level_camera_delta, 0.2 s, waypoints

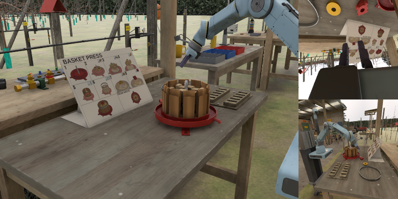R 156 259 1283, -57 82 5, -9 0 -100, 22. Base. Camera 1256, 0 32 95, 100 1 0

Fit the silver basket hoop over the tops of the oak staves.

R491503553501515509500 B500500500
